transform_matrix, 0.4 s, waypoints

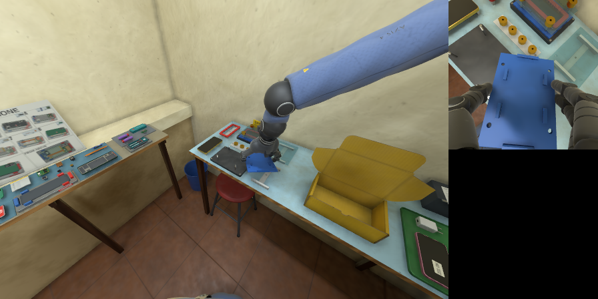R 670 -89 93, 39 2 -92, 20 -98 6, 118, tips 0 -72 177, 15 65 179, -15 74 178. Base. Camera 140 6 581, 76 10 -64, 12 -99 0
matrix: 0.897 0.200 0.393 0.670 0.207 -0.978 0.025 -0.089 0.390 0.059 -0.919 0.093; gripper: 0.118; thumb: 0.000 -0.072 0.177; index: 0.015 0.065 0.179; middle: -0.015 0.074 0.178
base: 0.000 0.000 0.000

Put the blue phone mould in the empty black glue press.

matrix: 0.657 0.672 0.342 0.685 0.604 -0.740 0.296 -0.053 0.452 0.012 -0.892 0.092; gripper: 0.103; thumb: 0.000 -0.064 0.178; middle: -0.015 0.063 0.179
